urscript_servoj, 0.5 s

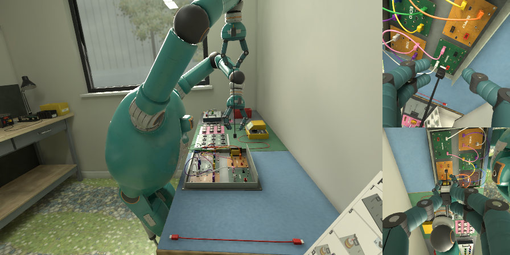R joints 157 59 -87 85 -40 103 70, 375 -71 492, 0 14 -99, -100 4 0, 9, tips 0 -14 145, 12 13 147, -12 12 147. L joints 137 62 -105 118 -53 52 89, 383 31 205, -9 -33 -94, 93 31 -19, 42, tips 0 30 146, 12 -29 146, -12 -29 147. Torso joints 437. Base. Camera 305 -937 501, -13 95 -28, 99 11 -8
servoj([2.7345, 1.0285, -1.5271, 1.4878, -0.6990, 1.7943, 1.2149]) # right
rq_move(236) # right
set_thumb([0.000, -0.014, 0.145]) # right
set_index([0.012, 0.013, 0.147]) # right
set_middle([-0.012, 0.012, 0.147]) # right
servoj([2.3834, 1.0736, -1.8350, 2.0679, -0.9307, 0.9153, 1.5571]) # left
rq_move(170) # left
set_thumb([0.000, 0.030, 0.146]) # left
set_index([0.012, -0.029, 0.146]) # left
set_middle([-0.012, -0.029, 0.147]) # left
set_torso([0.437])
set_base([0.000, 0.000, 0.0000])

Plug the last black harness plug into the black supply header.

servoj([2.7347, 1.0273, -1.5271, 1.4871, -0.6989, 1.7942, 1.2152]) # right
rq_move(255) # right
set_thumb([0.000, -0.006, 0.142]) # right
set_index([0.012, 0.006, 0.144]) # right
set_middle([-0.012, 0.005, 0.145]) # right
servoj([2.3747, 1.0083, -1.8400, 2.0782, -0.9815, 0.7960, 1.6687]) # left
rq_move(205) # left
set_thumb([0.000, 0.021, 0.146]) # left
set_index([0.012, -0.019, 0.146]) # left
set_middle([-0.012, -0.020, 0.147]) # left
set_base([0.000, 0.000, 0.0002])
